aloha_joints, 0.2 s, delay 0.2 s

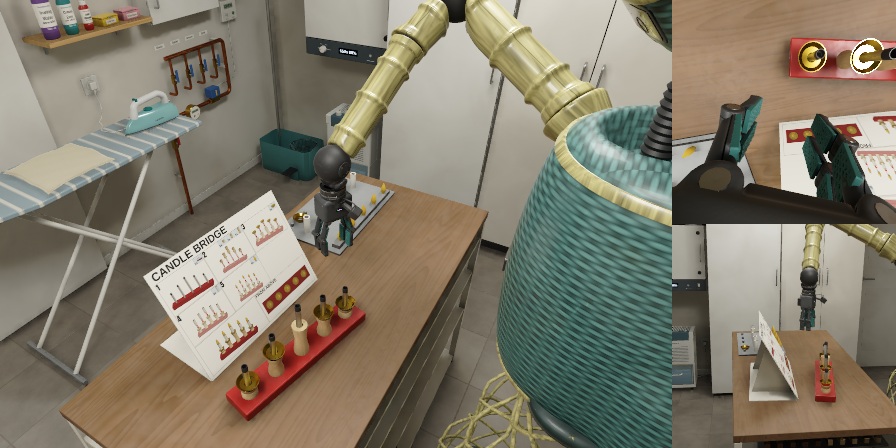R joints 123 24 41 118 -74 -49 102, 626 -70 201, 0 -1 -100, 46 89 0, 62. Torso joints 804. Base. Camera 142 716 947, 42 -69 -60, -86 -51 -1
[2.141, 0.428, 0.724, 2.057, -1.293, -0.860, 1.774, 0.55, 0.804, 0.000, 0.000, 0.000]

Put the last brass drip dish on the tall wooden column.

[2.128, 0.524, 0.654, 1.952, -1.266, -0.875, 1.753, 0.55, 0.803, 0.000, 0.000, 0.000]
